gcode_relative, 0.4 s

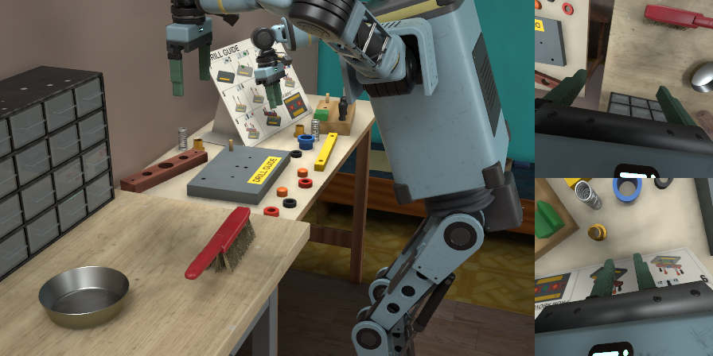R 509 -347 119, -24 5 -97, 16 99 1, 30. L 408 438 405, 0 0 -100, 0 100 0, 110. Base. Camera -208 1658 786, 32 -86 -40, -94 -35 0

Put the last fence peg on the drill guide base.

T1 G91 G1 X-24.8 Y-92.0 Z4.4 A-0.3 B-0.3 C2.6 S33.5
